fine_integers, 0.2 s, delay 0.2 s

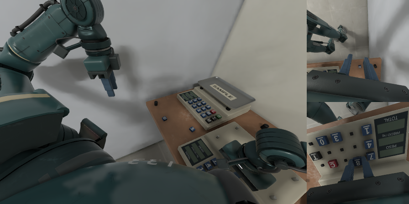R 312 -122 71, 0 1 -100, 57 82 1, 22. L 259 320 279, -1 -1 -100, 80 60 -2, 32. Base. Camera 98 45 495, 60 39 -70, 55 -84 0
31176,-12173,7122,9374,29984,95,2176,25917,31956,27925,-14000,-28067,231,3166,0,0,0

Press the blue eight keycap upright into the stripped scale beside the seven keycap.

31175,-12187,6324,9403,29977,93,990,25921,31955,27926,-14000,-28066,231,3166,-24,-3,-1
